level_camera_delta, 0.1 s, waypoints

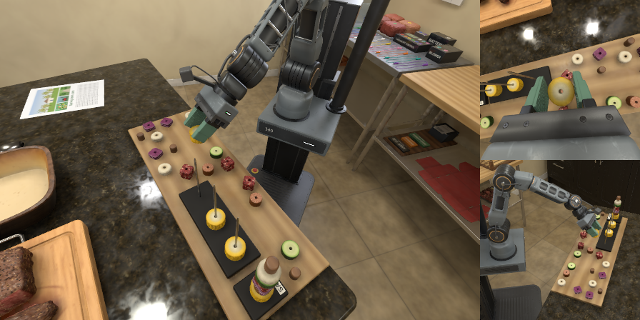R -89 370 437, -62 70 -35, -49 -1 87, 43. Base. Camera 552, 4 74 68, 100 -5 0

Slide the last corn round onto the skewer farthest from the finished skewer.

R523477457500491500497 B500500500
